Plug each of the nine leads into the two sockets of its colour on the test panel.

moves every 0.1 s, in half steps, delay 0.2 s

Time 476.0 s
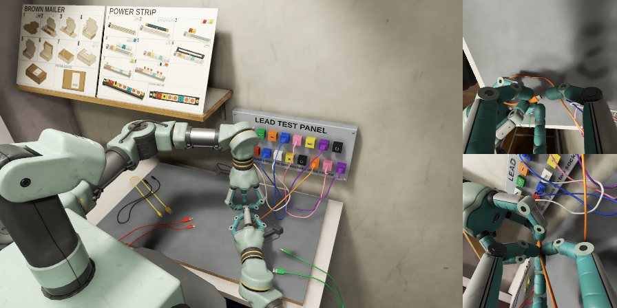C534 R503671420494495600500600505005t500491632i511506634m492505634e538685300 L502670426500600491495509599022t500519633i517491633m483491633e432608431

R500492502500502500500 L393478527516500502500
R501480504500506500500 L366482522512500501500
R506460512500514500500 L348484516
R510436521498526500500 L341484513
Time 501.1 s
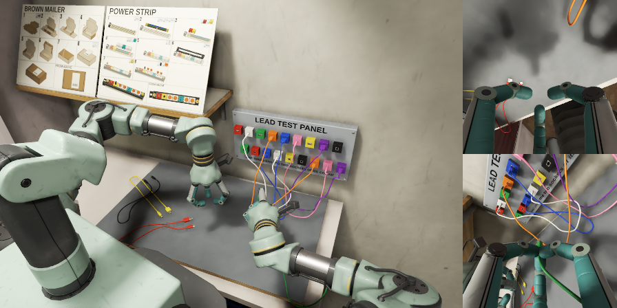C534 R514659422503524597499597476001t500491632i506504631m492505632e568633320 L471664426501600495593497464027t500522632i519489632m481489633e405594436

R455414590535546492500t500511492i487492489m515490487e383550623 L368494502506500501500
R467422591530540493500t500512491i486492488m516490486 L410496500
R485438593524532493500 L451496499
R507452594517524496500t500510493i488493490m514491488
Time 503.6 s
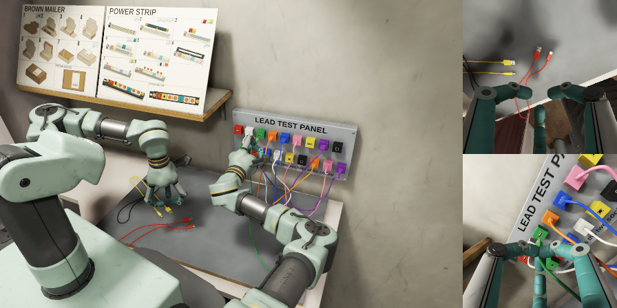C534 R513637463540496592502600504000t500491632i506504632m492505633e537636356 L443664428501600500593499464027t500522632i519489632m481489633e374594433

R515494524480502487500e489454520
R512494519
R509496514
R507496512
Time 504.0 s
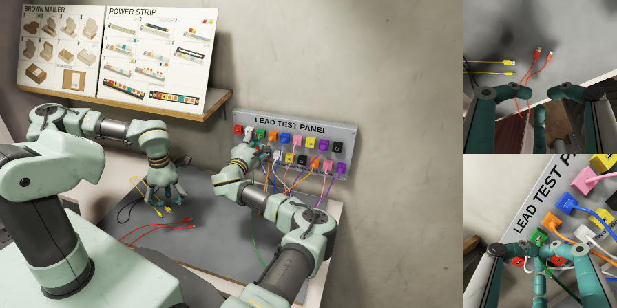C534 R515637467541503591510599493000t500491632i506504632m492505633e536629359 L443664428501600500593499464027t500522632i519489632m481489633e374594433

R506496510498500500500
R506496508
Rt500510493i489493491m513491489
Rt500511492i487492489m515491487
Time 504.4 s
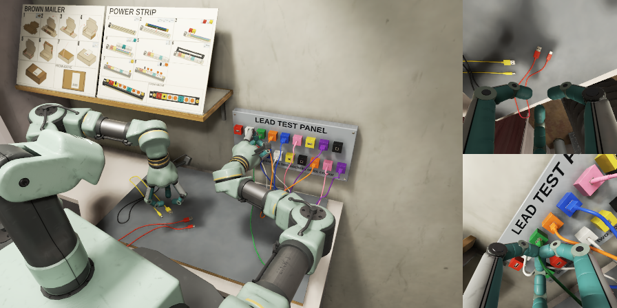C534 R516637469541504591511599491000t500492632i506504632m492505633e535627360 L443664428501600500593499464027t500522632i519489632m481489633e374594433

R505498503t500512491i486492488m516490486
hold
hold
hold
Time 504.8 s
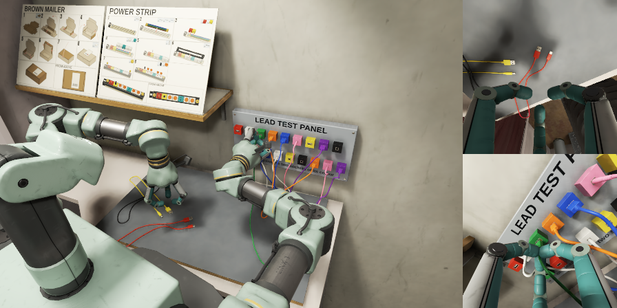C534 R516637469541504591511599490000t500492632i506504631m492505633e535627360 L443664428501600500593499464027t500522632i519489632m481489633e374594433

hold
hold
R505496503t500514490i483490485m519488483
R506496508t500518485i479487478m523486476
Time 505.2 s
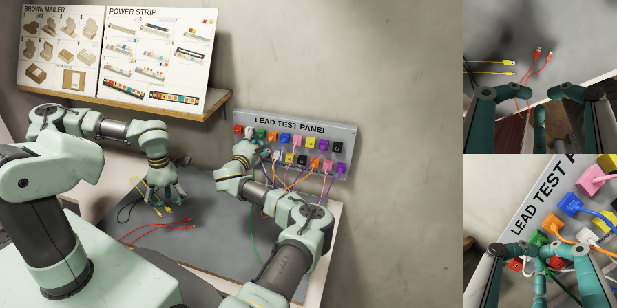C534 R516637469541504591511599491000t500492632i506504631m492505633e535627360 L443664428501600500593499464027t500522632i519489632m481489633e374594433

R509496514i478487477m524485475
R512498519
R515498522
R517498522t500518485
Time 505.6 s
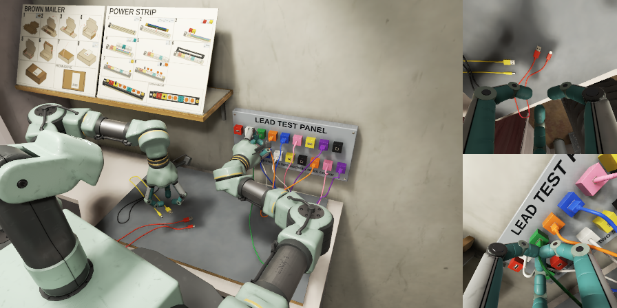C534 R516637470541504591511599491000t500492632i506504631m492506633e534627360 L443664427501600500593499464027t500522632i519489632m481489633e374594433

hold
hold
hold
hold
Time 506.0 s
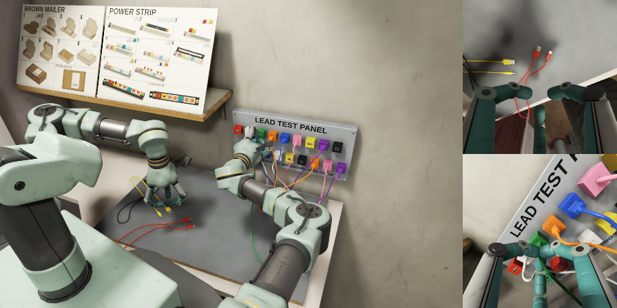C534 R517636471540504591511599491001t500492632i506504631m492506632e534626361 L443663427501600500593499464027t500522632i519489632m481489633e374594433

hold
hold
hold
hold
hold
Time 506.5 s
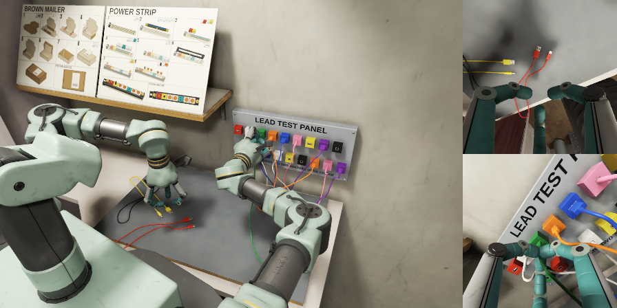C534 R517636471540504591511599491001t500492632i506504631m492506632e534626361 L443664427501600500593499464027t500522632i519489632m481489633e374594433

hold
hold
hold
hold
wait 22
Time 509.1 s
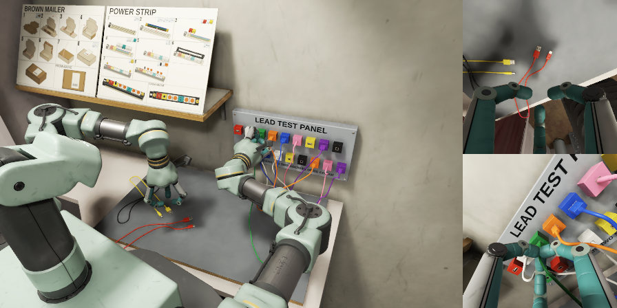C534 R517636471540504591511599491001t500492632i506504631m492506632e534626361 L443663427501600500593499464027t500522632i519489632m481489633e374594433

hold
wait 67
R507498506
R504498501m523485476
R502498499t500512490i484491484m517489483
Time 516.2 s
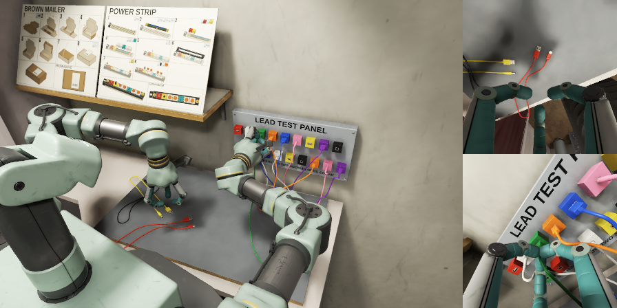C534 R517636471540504591511599491001t500492632i506504631m492506632e534626361 L443663427501600500593499464027t500522632i519489632m481489633e374594433

Rt500500497i498499495m504496494
Rt500491501i508505501m493503500
Rt500490502i510506502m491504501
Rt500490503i511507504m491505503
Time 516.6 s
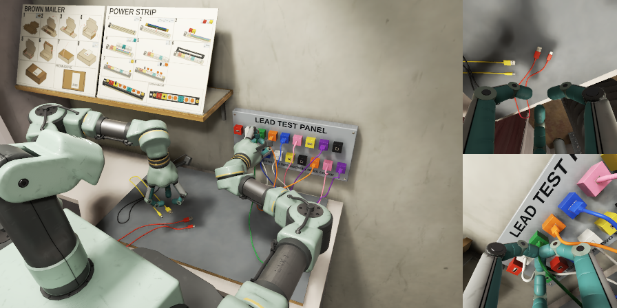C534 R517637472541504591511599490002t500490630i507503630m492505631e534626361 L443664428500600500593499464027t500522632i519489632m481489633e374594433

Rt500496502m492504503
Rt500499500i502502501
Rt500501500i499500500
R498496491
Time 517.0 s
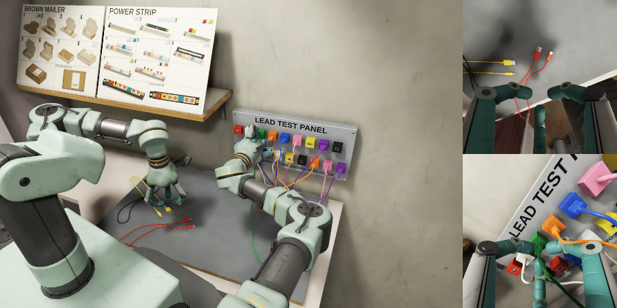C534 R517637472541504591511599490022t500481633i517510633m484510633e534626361 L443664428501600500593499464027t500522632i519489632m481489633e374594433

R494496482502500500500t500501500i499499500
R485494466505502505500m500499500
R477490448510502510500m502499500
R468484427515502516500
R460478409516502518500m503499499
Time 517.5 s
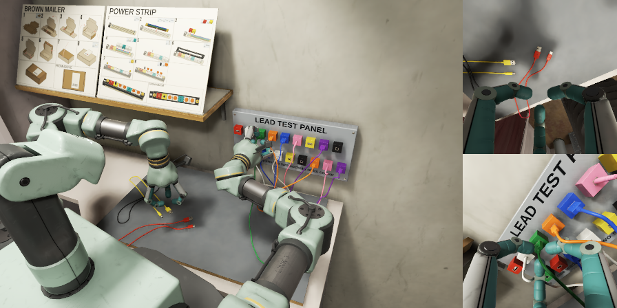C534 R516637470541504591511599491023t500482633i516509633m481511633e535627360 L443664428501600500593499464027t500522632i519489632m481489633e374594433

R455476393513502515500
R459476384t500499500i501500500m500500499e522546468 L503498495t500497500i497501500m503502500
R486484382503498505500 L518500492500502500500t500498500i498501499m502502499
R520492386500496502500m499500500 L538502486502506500500t500498500i498501500m502502500
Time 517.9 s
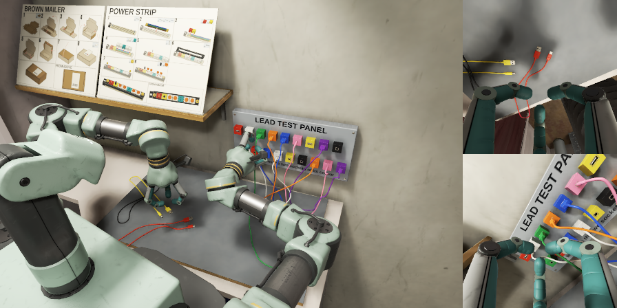C534 R511634457542501591502600498021t500482633i516509633m484510633e538635356 L443664428501600500593499464027t500522632i519489632m481489633e374594433

R564506390498492501500 L573508478504512501500i498501499m502501499
R597514393496490501500 L608512469506518501500t500497498i495503497m505503497
R617520396496490501500 L632518463506522501500t500500499i499500500m501501500
R624522397496490501500e612464353 L645520460506522499500t500498499i497502499m503502499
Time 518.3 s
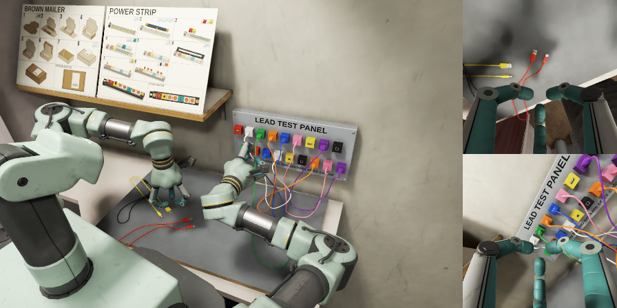C534 R511633440540501592499600499022t500481633i516509633m484509632e546640347 L448664426500600500592500462022t500519632i517491632m484491632e379594434

R624522397496488501500 L647520458506524499500t500501501i502499502m498499502
R624522399494488501500 L645520458507524497500
R622524397493488503500 L643522457507524497500t500501501
R624524399493488503500 L641526459507522497500t500500501
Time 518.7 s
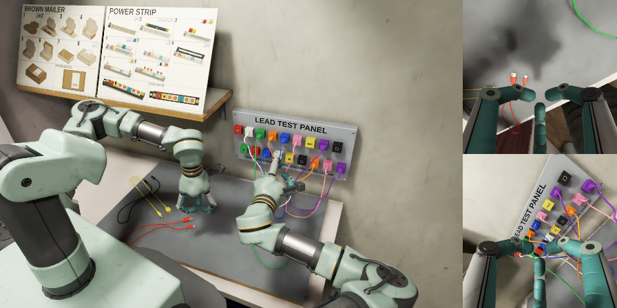C534 R530636424534504594499600497022t500481633i516509633m483509632e564636325 L470668421500600503587502451017t500518631i514492631m486492631e403594436

R624522399495488503500 L641532459507522497500
R624522399496488501500 L640536461507522497500
R624524399494488501500 L640540461507524497500
R621524401494488501500 L640540461507524497500
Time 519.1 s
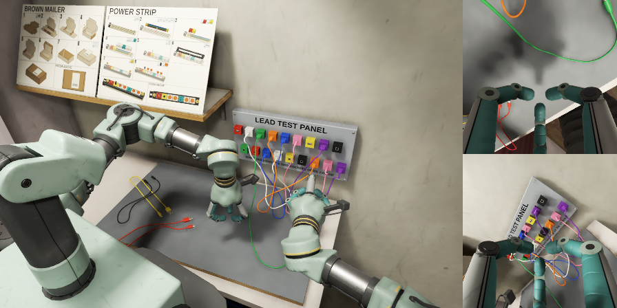C534 R550641408528507596498600493022t500481633i516509633m483509632e575629296 L493672415501600507580503441020t500518633i516491632m484491633e427597432

R619524402493488503500 L638540462507520497500
R611522409495488503500 L632538463505516497500
R592518423496490501500 L608530469
R567514442496492501500 L579522477
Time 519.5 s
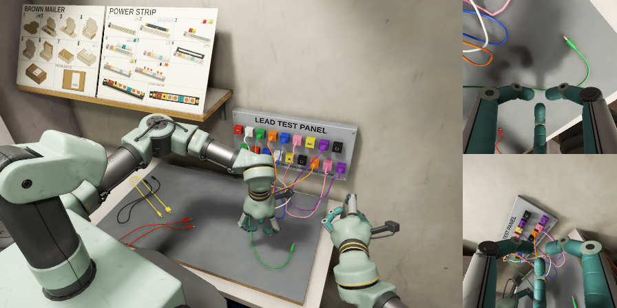C534 R568644395523509597498600491022t500481633i516509633m483509632e575623269 L513678410502600510573505432020t500518633i516491632m484491633e449602422

R537506465 L544512488
R516500485 L517504496500502498500
hold
L498498500
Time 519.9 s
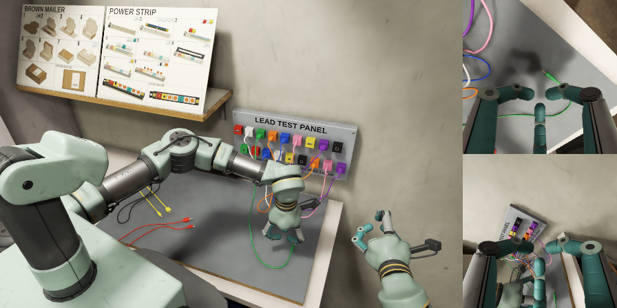C534 R583648382517512598498599488022t500481633i516509633m483509632e573622256 L531683405503599511569506428020t500518633i516491632m484491633e462607411

hold
hold
hold
L496496499
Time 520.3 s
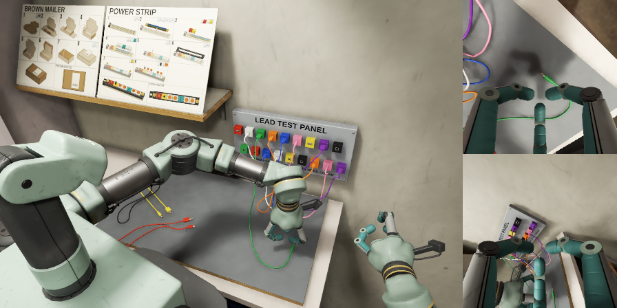C534 R584648382517512598497599488022t500481633i516509633m483509632e572622256 L532684405504599511569505428020t500518633i516491632m484491633e462607411

R493496503 L494496501
hold
hold
hold
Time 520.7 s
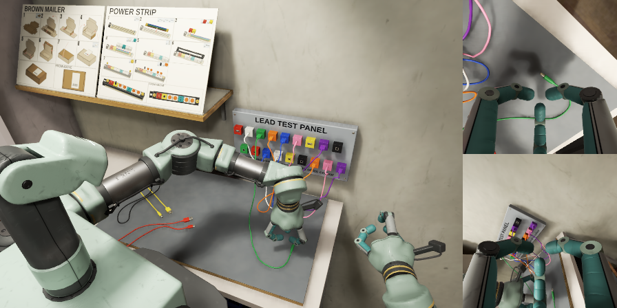C534 R584648382517512598497599488022t500481633i516509633m483509632e572622256 L532684405504599511569505428020t500518633i516491632m484491633e462607411

hold
L504508499500506500500
L512520501502512500500
L522538501502518500500
L528548502502522500500
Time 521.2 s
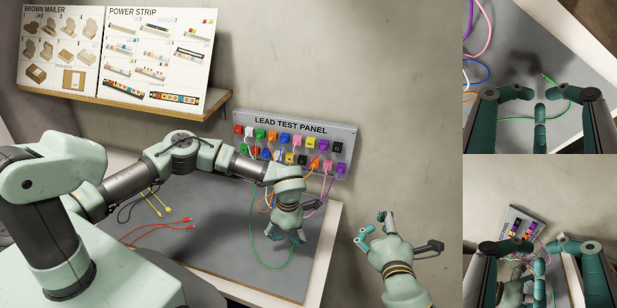C534 R584648382517512598498599488022t500481633i516509633m483509632e572622256 L532684405504599511568505427020t500518633i516491632m484491633e462607411

L525550500500518498500
L515544499500512498500
L506532499
L500520500
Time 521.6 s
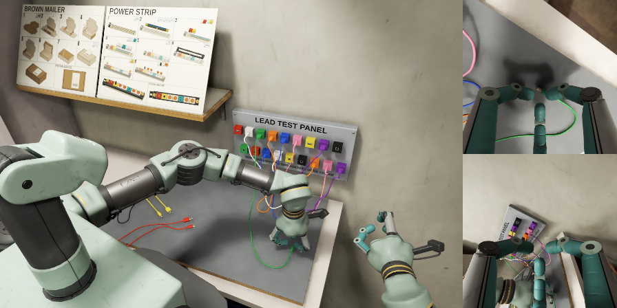C534 R584648382517512598497599488022t500481633i516509633m483509632e572622256 L537692406505599511560506420020t500518633i516491632m484491633e466613407

hold
hold
hold
R498496501 Lt500496500i497502500m503502500
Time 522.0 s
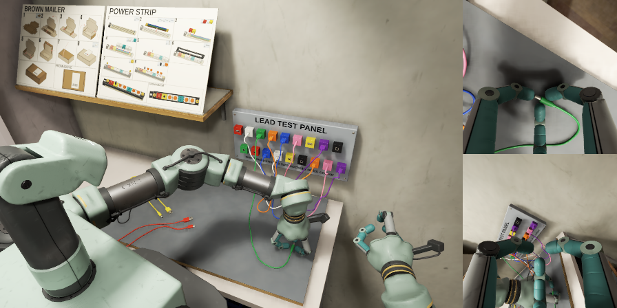C534 R584648382517512598498599488022t500481633i516509633m483509632e572622256 L537695406505599511559506419020t500518632i516491632m484491632e467616406

Li496502500
Lt500496500i496502500m504502500
Lt500496501i496502500m503502501
Li496502500m503502501
Lt500496501m503502501
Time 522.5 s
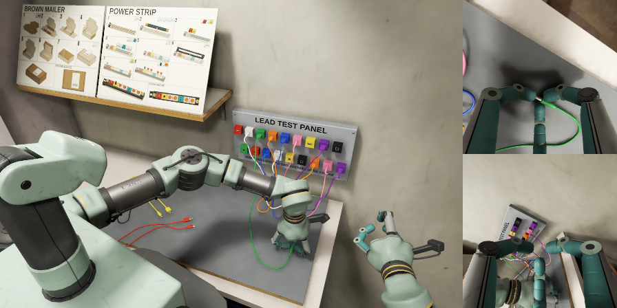C534 R584648382517512598498599488022t500481633i516509633m483509632e573622256 L537695406505599511559506419015t500515632i513492632m486492632e467616406

Lt500500499i498501498m502501499
Lt500499498i496503496m504503497
hold
Lt500497499i496503498m504503498
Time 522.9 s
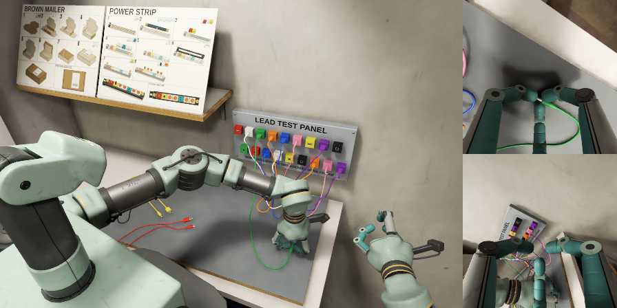C534 R584648382517512598498599488022t500481633i516509633m483509632e573622256 L537695405505599511559506419009t500512633i511493633m488493633e467616406

hold
hold
hold
L496498501t500496498i494503496m506504497
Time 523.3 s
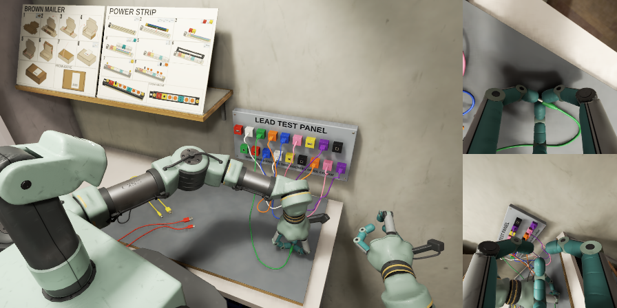C534 R584648382517512598497599488022t500481633i516509633m483509632e573622256 L537695406505599511559506419008t500512632i510494632m489494631e467616406

R494498501 L496494501t500495497i493504495m507504496
R483498504500498500500 L496486501
R465500508500496500500 L491474502500496500500
R434504518500492498500e507502522 L478456507500486500500t500497498i496502497m504503497
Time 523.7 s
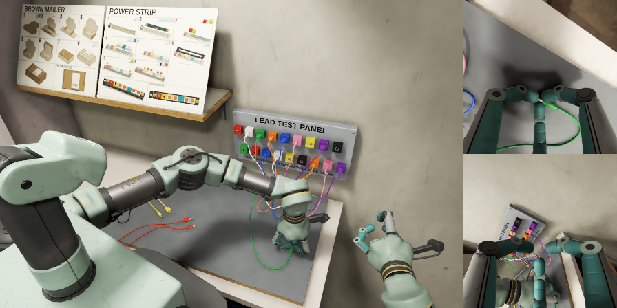C534 R584648382517512598497599488022t500481633i516509633m483509632e573622256 L537695406505599511559506419007t500512632i509495632m490494632e467616406

R408508526500490498500 L460444513500476500500
R386510533502486499500 L435434522498466501500
R377512535502486500500 L416430528496460501500
R373514536502484500500 L403424531496460501500
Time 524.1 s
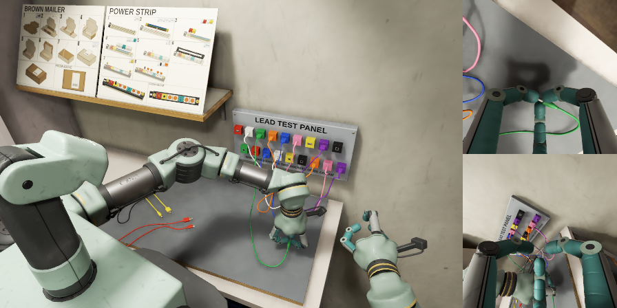C534 R576649384514512598498599488022t500481633i516509633m483509632e573622259 L535690407504599512563506423007t500512632i509495632m490494632e465612408

R371514536500484500500 L397424529494462501500
R371514536500484500500 L395430529494464501500t500496498i496503497m505503496
R371514536502484500500 L393442529494466501500i495503497m506504496
R371514536502484500500e500536590 L388456532494468501500t500495497i494504496m507504495
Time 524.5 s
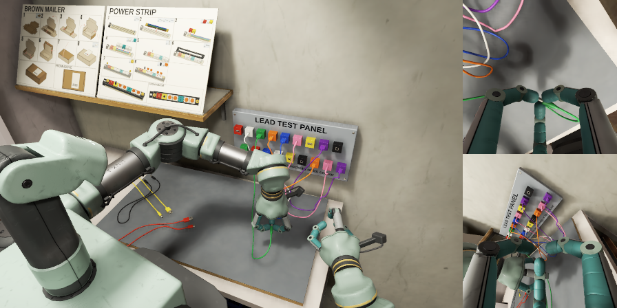C534 R554652391505511599499599489022t500481633i516509633m483509632e575626267 L519678412502600510580504440007t500512632i509495632m489494632e453603418

R370514538502484500500 L381470534494468501500t500496498i496502498m504503497
R370516538502486500500 L378482538493468503500
R370514538502486499500 L383488545494468501500
R371516536500486498500 L399494557496472501500
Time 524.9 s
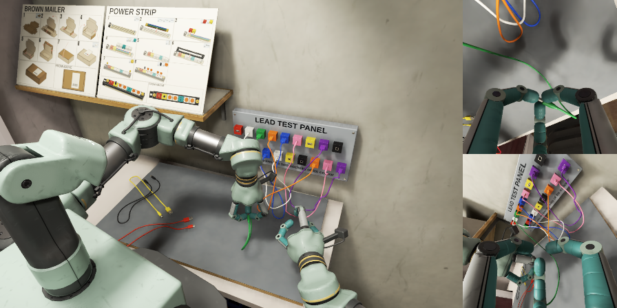C534 R534654397496510599500599490022t500481633i516509633m483509632e575632280 L502671417501600507589502455007t500512632i509495632m490494632e437597428

R371514536500484498500 L421498566496478501500
R373514536500484500500 L448500564498486501500
R373514536502484500500e461544606 L469500554
R375516535502484500500e455542605 L484500533500496500500
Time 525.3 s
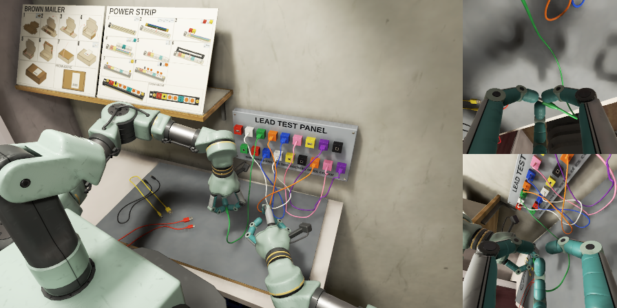C534 R513657403489510599501600490022t500481633i516509633m483509632e572640296 L487670426500600504595502468007t500512632i509494632m489494632e420596434

R382514532502486500500 L492498517
R402510526502488500500
R426506520500492500500
R457502510
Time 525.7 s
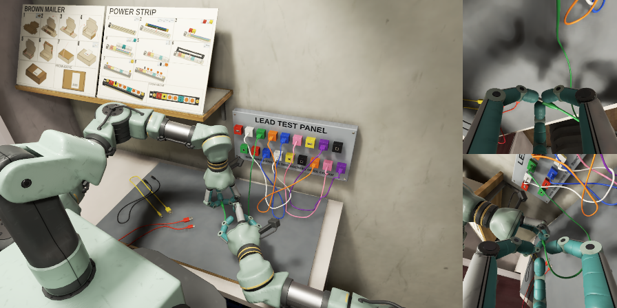C534 R496660408481509598502600491022t500481633i516509633m483509632e565647313 L484671431499600503596502471007t500512632i509494632m489494632e416596435

R479500503
hold
hold
hold
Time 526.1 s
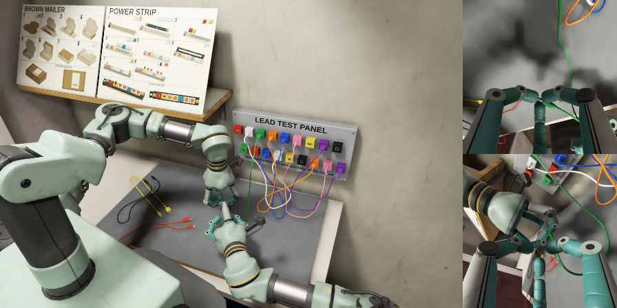C534 R486661410478509597502600491022t500481633i516509633m483509632e561650320 L484671432499600504596502471007t500512632i509494632m489494632e415596435

hold
hold
R500498498 L500498498
L501498496
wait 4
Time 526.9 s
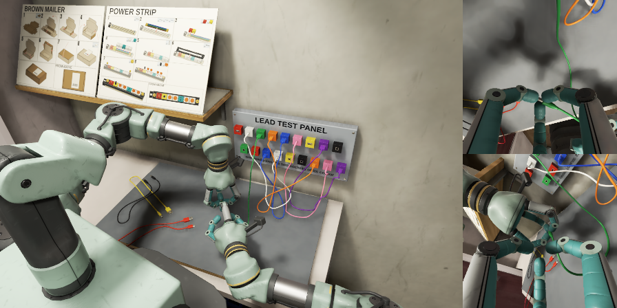C534 R486661410478509597502600491022t500481633i516509633m483509632e561650320 L484671431499600504596502471007t500512632i509494632m489494632e416596435

R497504512506498501500
R498512528510498502500
R495522546514498503500 Li497503498m504504497
R495526556516500504500
R493526558
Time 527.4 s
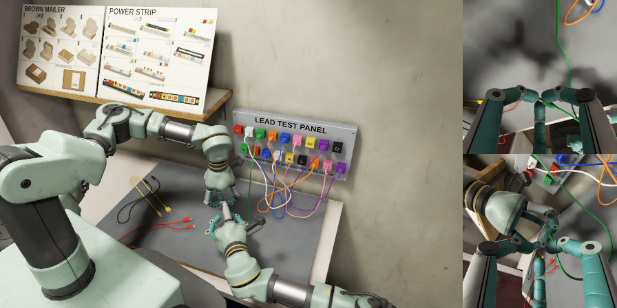C534 R486662413477506597501600494022t500481633i516509633m483509632e560651320 L484671431499600504596502471007t500512632i509494632m489494632e416596435

R494524554
R494520546
R495516540
R495512532
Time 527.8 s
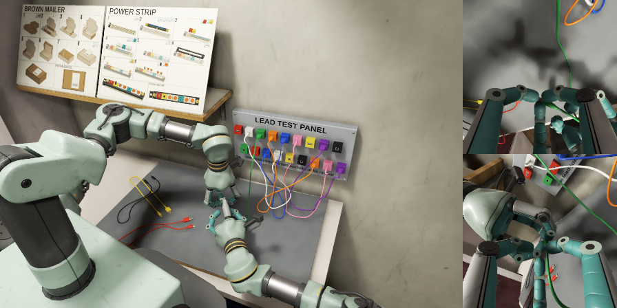C534 R485667422477500597500600500022t500481633i516509633m483509632e555657323 L484671431499600504596502471007t500512632i510495632m489494632e416596435

R497508522
R497504512
hold
hold
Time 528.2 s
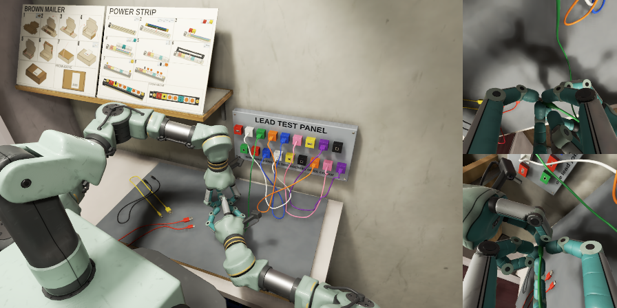C534 R485669427477500597500600500022t500481633i516509633m483509632e552658327 L484671431499600504596502471007t500512632i510495632m489494632e416596435

Rt500505500i496498500m503498501
Ri495498500m504498501
Rt500505500i495498500m504498500
Rt500505500i495497500m505497500
Rt500504500i495497500m505497500
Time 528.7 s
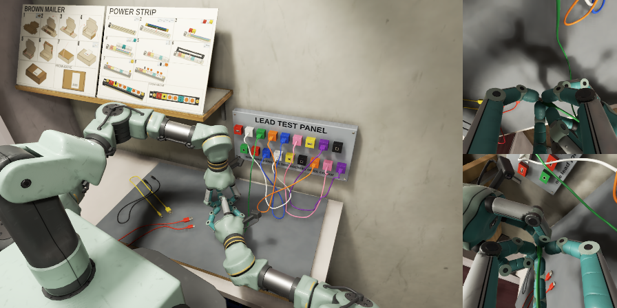C534 R484669428477500597500600500016t500485633i514508633m485509633e552658327 L484671431499600504596502471007t500512632i510495632m489494632e416596435

Rt500500499i500499500m505497500
Rt500501499i498499499m501499499
Rt500507495i491494492m508495493
Rt500512492i484491487m513492488
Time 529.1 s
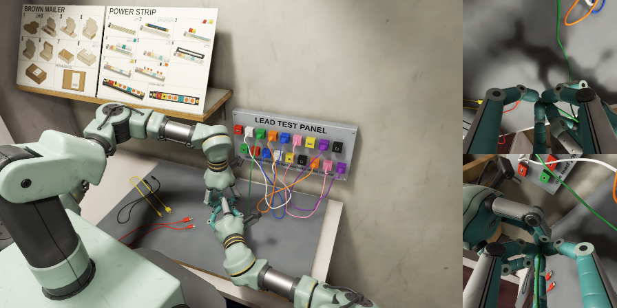C534 R485669428477500597500600500009t500488633i511506634m490506634e552658327 L484671431499600504596502471007t500512632i510495632m489494632e416596435

Rt500512492i484491487m514492488
Ri485491488m513492489
hold
Rt500510493
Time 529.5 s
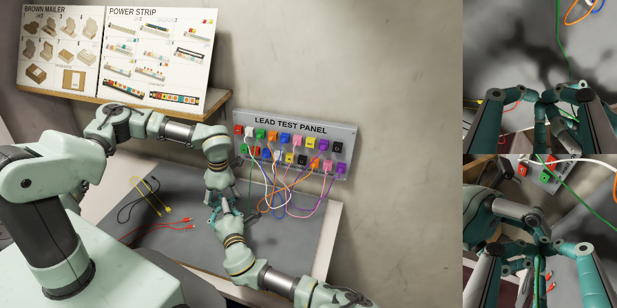C534 R485669428477500597500600500006t500489632i510506632m491506632e552658327 L484671431499600503596502471007t500512632i510495632m489494632e416596435

hold
Lt500496497i495503497m505504496
hold
Lm505505496
Lt500498499i498501498m503502498
Lt500500501i501500500m501500500
Lt500502500i502499500m499499500
Lt500503500i503499500m498499500
Lt500504500i503498500m497498500
Lt500505500i505497500m495498500
Lm495498500
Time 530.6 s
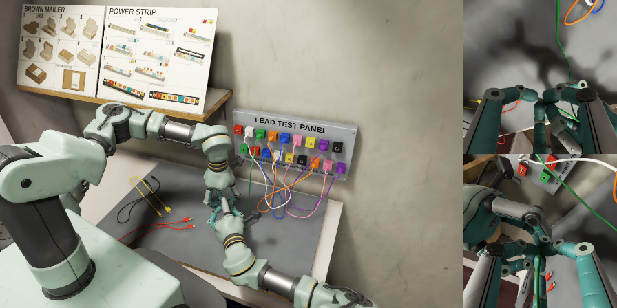C534 R484669428477500597500600500006t500489632i510506633m491506632e552658327 L484671431499600504596502471011t500514632i511494632m488493632e416596435

Li503498500m497499500
Lm498499501
hold
L498494500
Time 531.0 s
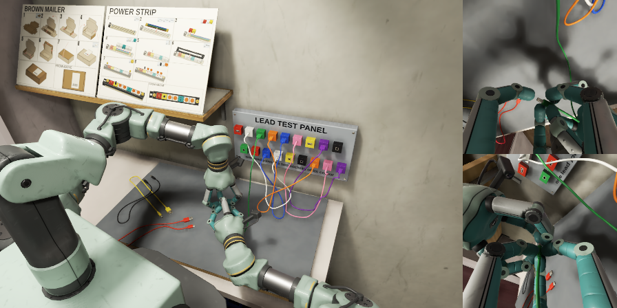C534 R484669428477500597500600500006t500489632i510506633m491506632e552658327 L484671431499600504596502471020t500518632i515491632m484491632e416596435

L497488505t500501501
L491480514
L478472524
L454470530m501500500
L422470533
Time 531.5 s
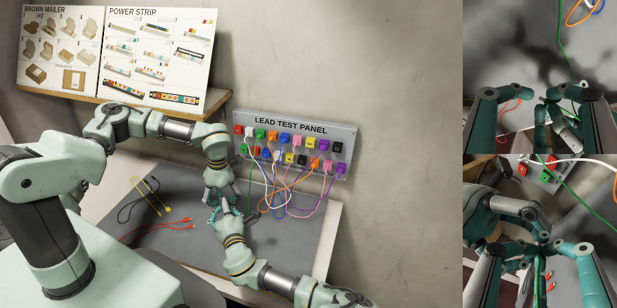C534 R485669428477500597500600500006t500489632i510506633m491506632e552658327 L483669433499600504596502471023t500519633i516491632m483490633e415596435

R500494502500502500500 L391474534
R499490506500508500500 L365480532498500500500
R498482516500520500500 L347486530496500499500
R496474526500534500500 L338490526494500499500
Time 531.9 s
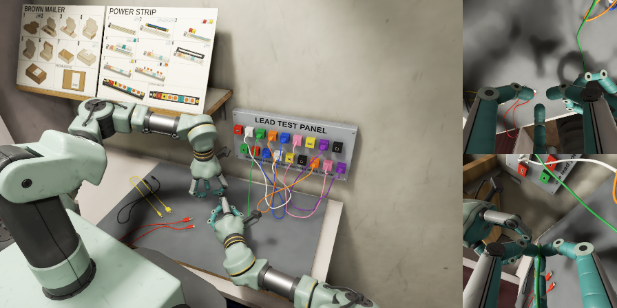C534 R485669428478500597500600500006t500489632i510506633m491506632e552658327 L471665438500600504596501471022t500520633i516491632m483490633e405593436

R497464538500550498500 L347492522494500501500
R497456549500562498500e394548570 L373494516
R499452557500568500500t500511492i484490486m514491488 L413494511
R502452562500568500500t500512491i482489484m516490486 L454496504
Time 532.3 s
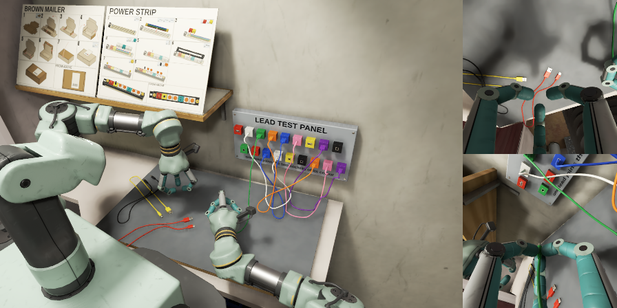C534 R485665433496500600500600500006t500489632i510506633m491506632e546661332 L447663443500600501596500471022t500520633i516491632m484490633e380593434

R511458568500562500500t500514490i481488482m518489484 L482496500
R520466574500550500500t500515489i480488481m518489483 L497496497500500500500
R530474583500534500500
R537480589
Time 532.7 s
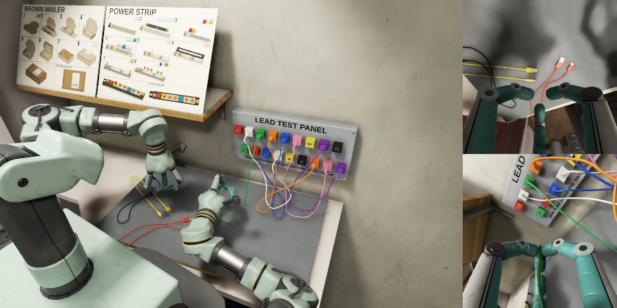C534 R486658444531500595501600500006t500489632i510506632m491506632e526668344 L438663444500600500596500471022t500520633i516491632m484490633e370594432

R544486594500508500500t500511492i483490486m514491488
R546488595m515491488
R542492586t500513490i481489483m517490485
R535492572t500515489i480488481m518489483
